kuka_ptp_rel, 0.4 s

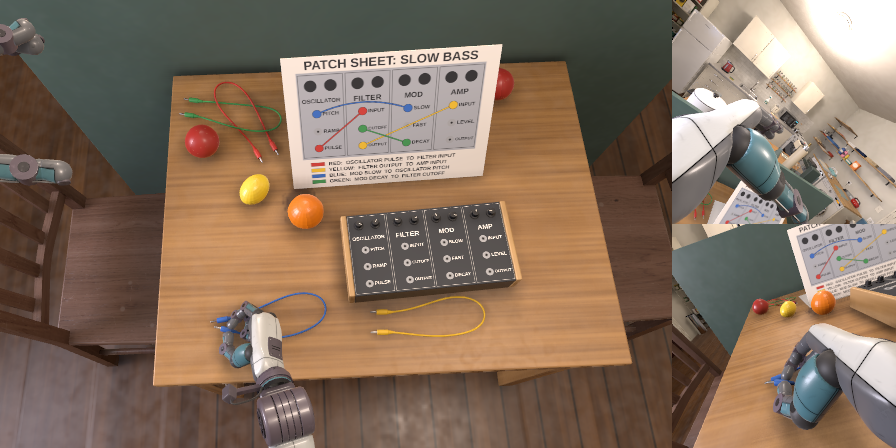R joints 41 12 -27 118 31 -64 47, 627 109 15, -7 73 -68, 100 9 0, 0, tips 26 43 133, 28 68 136, 9 56 81. L joints 99 33 -9 129 35 -97 106, 679 205 701, 70 -70 -16, -71 -69 -13, 119, tips 21 13 152, 30 -130 154, 6 -130 154. Torso joints 369. Base. Camera 535 -169 1154, 32 15 -94, 42 -91 0

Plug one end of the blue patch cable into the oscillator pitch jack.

R: PTP_REL {A1 1.21, A2 -0.25, A3 0.36, A4 1.34, A5 0.13, A6 -2.38, A7 1.09}
R: SET_thumb({thumb_x -1.3, thumb_y -11.4, thumb_z 6.7})
R: SET_index({index_x -2.0, index_y 10.0, index_z 7.0})
R: SET_middle({middle_x -0.3, middle_y 0.0, middle_z -2.8})
L: PTP_REL {A1 -0.11, A2 0.02, A3 0.04, A4 -0.06, A5 0.00, A6 0.10, A7 -0.04}
